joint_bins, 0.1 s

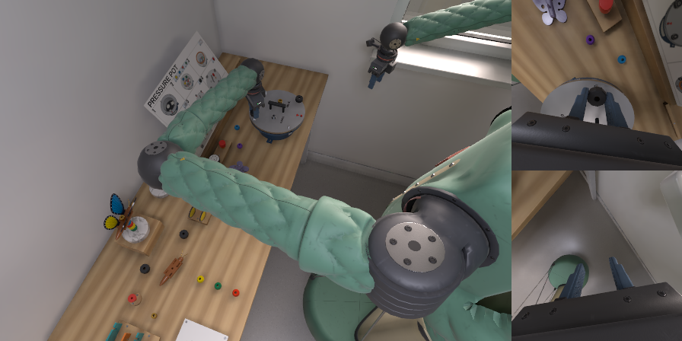R joints 91 76 -114 121 -103 70 40, 587 -445 176, 0 1 -100, 13 -99 -1, 45. L joints 78 26 -97 90 78 -77 143, 801 13 141, 0 0 -100, 97 -23 0, 30. Torso joints 833. Base. Camera 125 475 1073, 42 -28 -86, -61 -79 -4

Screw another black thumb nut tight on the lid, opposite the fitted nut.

128 128 128 128 128 128 128 105 128 128 128 128 128 128 128 0 128 128 128 128
